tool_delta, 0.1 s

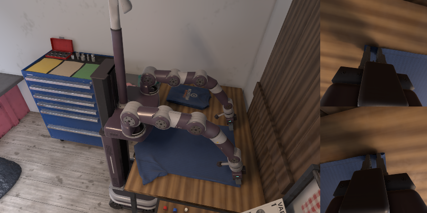R 479 1046 626, 33 94 -7, -19 0 -98, 19. L 553 1046 1049, 33 94 -6, -19 0 -98, 21. Base. Camera 1865, 2 64 77, 100 -3 0

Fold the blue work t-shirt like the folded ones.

R503500493500500500499 L504500493 B500500500
